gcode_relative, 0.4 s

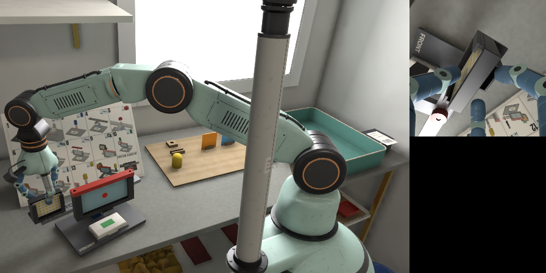R 354 573 159, 0 -1 -100, 96 28 0, 42, tips 0 -29 147, 25 15 146, -25 15 146. Base. Camera -469 579 772, 75 -45 -48, -47 -88 8

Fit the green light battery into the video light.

G91 G1 X24.9 Y-64.6 Z49.7 A5.7 B-4.4 C-1.2 S60.2
M100 (thumb) 0.0 -3.2 0.1
M100 (index) 2.2 1.1 0.2
M100 (middle) -2.2 1.1 0.2
